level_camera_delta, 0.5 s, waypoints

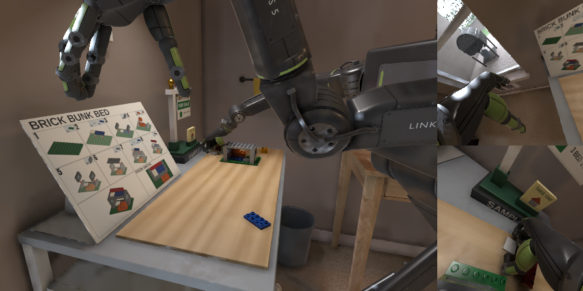R -25 343 1064, -1 100 -1, -91 -1 42, 28, tips 16 17 106, 16 77 107, 6 43 74, -10 40 66, -21 39 60. L -101 11 300, 0 100 0, 100 0 9, 96, tips 15 12 123, 21 -106 124, 4 -106 125, -13 -107 122, -28 -104 102. Base. Camera 348, 0 27 96, 100 0 0

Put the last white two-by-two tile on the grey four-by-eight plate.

R502499500500500500483t502512500i502487500m500500500l500500500 L500500500500500500500 B500500500
